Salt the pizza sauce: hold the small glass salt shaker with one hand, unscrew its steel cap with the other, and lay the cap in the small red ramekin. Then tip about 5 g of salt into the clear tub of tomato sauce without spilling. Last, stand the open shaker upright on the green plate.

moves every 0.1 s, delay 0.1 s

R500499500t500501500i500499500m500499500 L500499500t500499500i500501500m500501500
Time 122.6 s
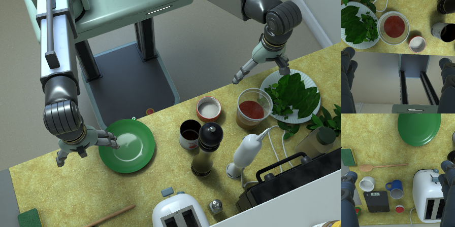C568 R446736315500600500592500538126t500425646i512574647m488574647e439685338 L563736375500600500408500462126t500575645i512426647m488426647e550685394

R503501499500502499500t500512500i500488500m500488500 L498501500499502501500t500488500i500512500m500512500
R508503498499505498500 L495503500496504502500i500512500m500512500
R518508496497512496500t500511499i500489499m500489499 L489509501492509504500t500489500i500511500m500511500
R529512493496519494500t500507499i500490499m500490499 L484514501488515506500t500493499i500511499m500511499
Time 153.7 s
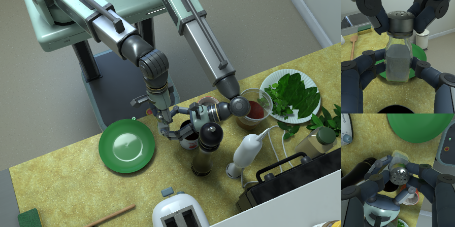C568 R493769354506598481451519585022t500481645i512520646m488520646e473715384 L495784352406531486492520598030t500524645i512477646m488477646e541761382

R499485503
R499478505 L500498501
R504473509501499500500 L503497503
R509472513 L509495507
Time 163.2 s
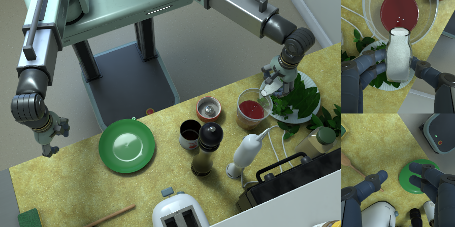C568 R418759331501600500524500597033t500475645i512524646m488525646e415706355 L584776384491599492436500577030t500524645i512477646m488477646e573720407

L500496500484500518500
L499493500482500521500
L498492499481500523500
L497490498479500524500
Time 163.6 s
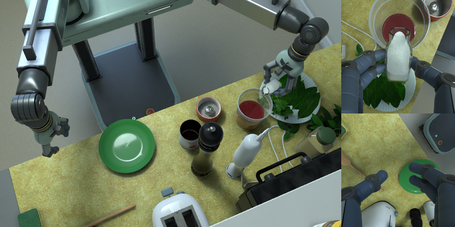C568 R418759331501600500524500597033t500475645i512524646m488525646e415706355 L583775383468590472436501577030t500524645i512477646m488477646e585724417

L496489497478500525500
L495494496478500526500
L494500495478500526500
L493504494479500525500t500469486i500527489
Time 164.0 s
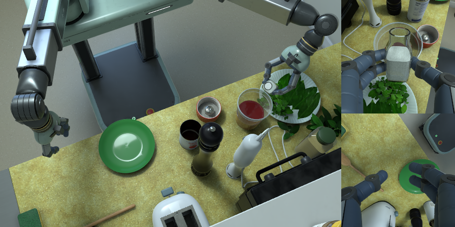C568 R418759331501600500524500597033t500475645i512524646m488525646e415706355 L581772381443565450436501576030t500524645i512477646m488477646e595736425

L492505494480500523500
L493504494484500519500
L495503496488500514500
L497501497493500508500
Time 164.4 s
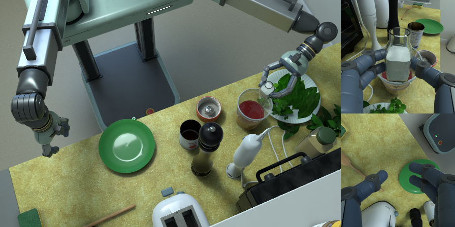C568 R418759331500600500524500597033t500475645i512524646m488525646e415706355 L578773379429534439435501576030t500524645i512477646m488477646e600752429

L498500499
hold
hold
hold
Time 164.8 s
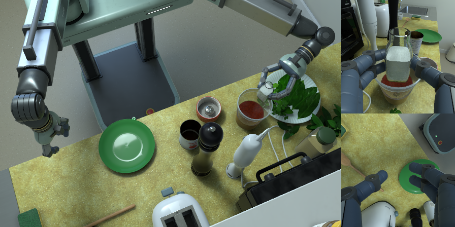C568 R418759331500600500524500597033t500475645i512524646m488525646e415706355 L577773378427528437435502576030t500524645i512477646m488477646e600754429

hold
hold
hold
hold
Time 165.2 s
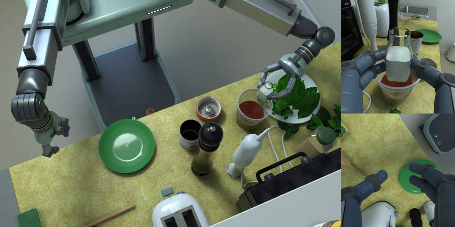C568 R418759331500600500524500597033t500475645i512524646m488525646e415706355 L577773378427528437435502576030t500524645i512477646m488477646e600754429

hold
hold
hold
hold
